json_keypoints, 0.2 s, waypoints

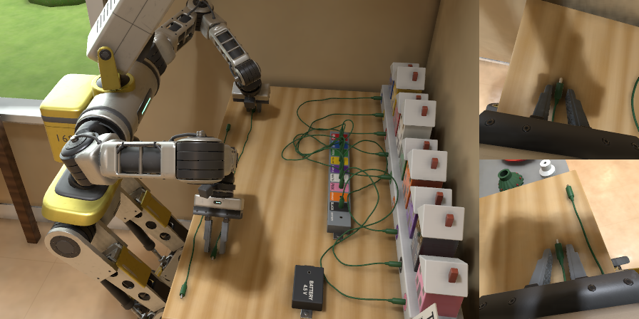R 312 -220 16, -2 -65 -76, -100 3 0, 25. L 327 398 15, 2 48 -88, 100 -3 1, 24. Base. Camera 509 -1078 951, -12 78 -61, 99 14 -2
{"right": {"points": [313.5, -142.0, 106.8, 334.1, -220.5, 15.7, 289.1, -219.3, 15.6]}, "left": {"points": [325.2, 340.1, 120.5, 349.5, 397.5, 15.6, 305.2, 398.6, 15.3]}, "base": [0.0, 0.0, 0.000]}

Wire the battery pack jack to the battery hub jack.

{"right": {"points": [312.8, -142.1, 105.4, 321.6, -220.0, 14.0, 301.6, -219.7, 13.9]}, "left": {"points": [325.8, 340.4, 119.6, 337.3, 398.0, 14.5, 317.3, 398.3, 14.4]}, "base": [0.2, 0.0, 0.000]}
